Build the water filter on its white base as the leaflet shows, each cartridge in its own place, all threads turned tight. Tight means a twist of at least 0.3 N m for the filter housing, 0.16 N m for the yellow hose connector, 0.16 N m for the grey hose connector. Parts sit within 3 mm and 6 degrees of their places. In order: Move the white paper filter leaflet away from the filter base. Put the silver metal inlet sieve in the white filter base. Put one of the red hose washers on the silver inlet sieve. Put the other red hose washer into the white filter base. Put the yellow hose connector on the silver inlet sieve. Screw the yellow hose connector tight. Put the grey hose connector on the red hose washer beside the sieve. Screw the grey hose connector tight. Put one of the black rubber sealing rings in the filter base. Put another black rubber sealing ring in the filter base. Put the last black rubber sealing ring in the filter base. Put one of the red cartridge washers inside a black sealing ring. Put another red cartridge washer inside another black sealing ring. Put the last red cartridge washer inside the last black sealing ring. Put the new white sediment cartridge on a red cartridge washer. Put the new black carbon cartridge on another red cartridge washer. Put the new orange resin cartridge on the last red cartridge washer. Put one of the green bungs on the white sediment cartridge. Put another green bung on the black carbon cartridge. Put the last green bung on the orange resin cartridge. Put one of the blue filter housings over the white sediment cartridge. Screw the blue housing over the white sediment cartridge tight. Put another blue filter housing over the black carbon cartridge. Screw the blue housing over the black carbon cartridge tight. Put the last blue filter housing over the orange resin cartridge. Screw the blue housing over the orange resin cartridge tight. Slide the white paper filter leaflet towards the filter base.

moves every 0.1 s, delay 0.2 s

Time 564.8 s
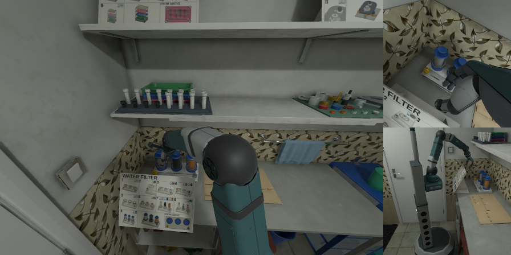C530 R461637379469592475504528596031t516525624i521570625m504572625e522546295

R493510487499498500500
R496507494
R498503498500499500500
hold
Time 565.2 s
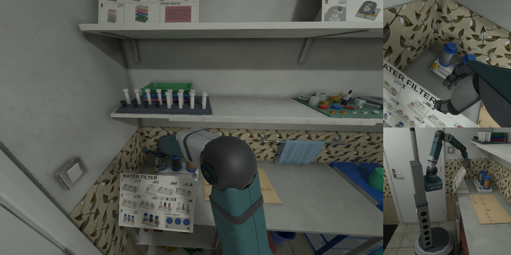C530 R457641372471591471500530595037t515521624i521573625m504574625e520545293

hold
R500505498497500498500
R499510496493500496500
R498514496491500494500
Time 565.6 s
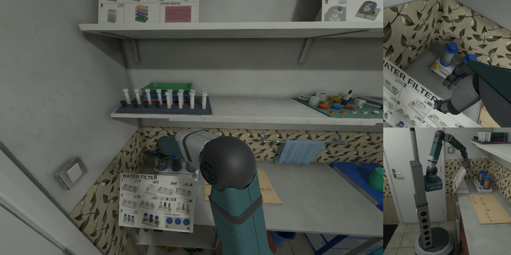C530 R456641371471591471499530595037t515521625i521573625m504574625e520546293

R497515496491501494500
R498515495491501494500
R499514495491501495500
R499510496494500496500
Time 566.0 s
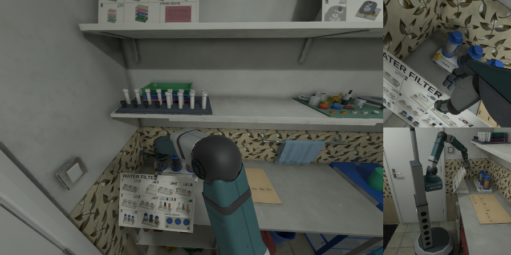C530 R456647369479589459503543590037t515521625i521573625m504574625e516548298

R499506497496500497500
R499503498
hold
R500500500
